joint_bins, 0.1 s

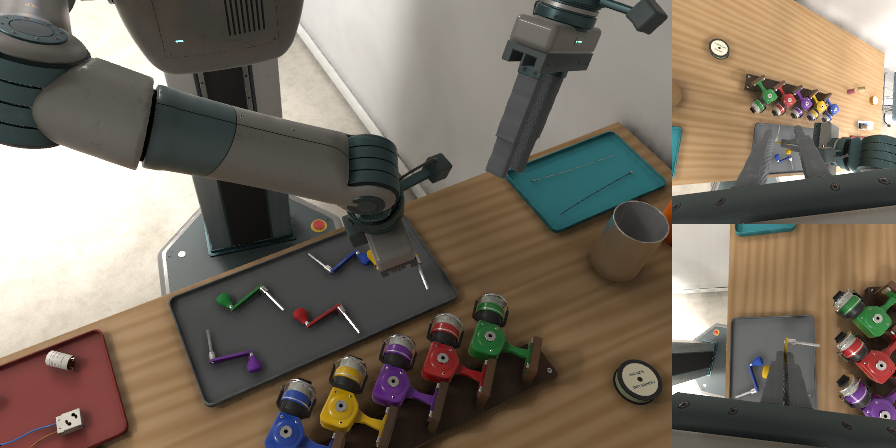R joints 106 -2 -115 87 -57 53 -17, 529 177 89, -15 26 -95, 99 4 -15, 3. L joints 137 64 -120 120 -72 64 81, 556 292 292, 34 -32 -88, 41 -79 45, 36. Torso joints 720. Camera 985 -37 825, -58 16 -80, 26 97 0

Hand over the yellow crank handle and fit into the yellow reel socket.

125 136 134 123 138 136 125 0 126 120 130 129 126 124 140 71 128
